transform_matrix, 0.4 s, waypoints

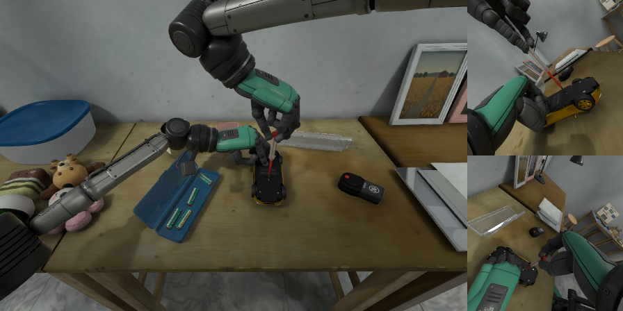R 556 -39 177, 1 -8 -100, 3 -100 8, 3, tips 15 39 124, 24 57 125, 6 56 125, -10 43 56, -22 42 51. L 605 -30 50, 11 -58 -81, -12 80 -59, 0, tips 21 -44 80, 17 -50 125, 6 -44 75, -10 -40 66, -22 -38 60. Base. Head 5 25. Camera 223 7 416, 74 7 -67, 8 -100 -2
right matrix: 1.000 0.028 0.005 0.556 0.028 -0.996 -0.079 -0.039 0.003 0.080 -0.997 0.177; gripper: 0.003; thumb: 0.015 0.039 0.124; index: 0.024 0.057 0.125; middle: 0.006 0.056 0.125; ring: -0.010 0.043 0.056; little: -0.022 0.042 0.051
left matrix: -0.987 -0.121 0.110 0.605 -0.162 0.798 -0.581 -0.030 -0.017 -0.591 -0.807 0.050; gripper: 0.000; thumb: 0.021 -0.044 0.080; index: 0.017 -0.050 0.125; middle: 0.006 -0.044 0.075; ring: -0.010 -0.040 0.066; little: -0.022 -0.038 0.060
base: 0.000 0.000 0.000
head: 0.081 0.429

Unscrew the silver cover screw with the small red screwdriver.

right matrix: 0.982 0.155 0.108 0.542 0.167 -0.979 -0.112 -0.034 0.088 0.128 -0.988 0.174; gripper: 0.000; thumb: 0.017 0.049 0.121; index: 0.022 0.050 0.123; middle: 0.006 0.051 0.123; little: -0.022 0.041 0.051
left matrix: -0.987 -0.121 0.107 0.605 -0.161 0.799 -0.579 -0.030 -0.016 -0.589 -0.808 0.048; thumb: 0.022 -0.044 0.081; index: 0.017 -0.052 0.125; ring: -0.010 -0.040 0.067
head: 0.078 0.429
